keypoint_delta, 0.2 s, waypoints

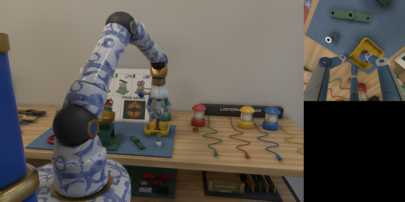R 28 397 1104, -1 100 0, -2 0 100, 27, tips 0 -22 147, 19 11 146, -19 11 146. Base. Camera 503, 0 28 96, 100 0 0

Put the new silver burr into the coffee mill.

R500497454501501494501501503t500501500i500500500m500500500 B500500500
